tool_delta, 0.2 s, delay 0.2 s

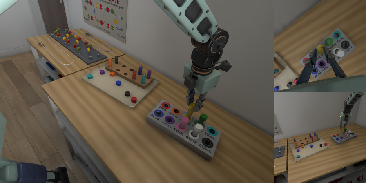R 268 396 411, 25 96 12, 45 0 -89, 27. Base. Camera 517, 7 65 76, 99 -10 0

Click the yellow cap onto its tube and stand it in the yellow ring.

R493500524500500500473 B500500500
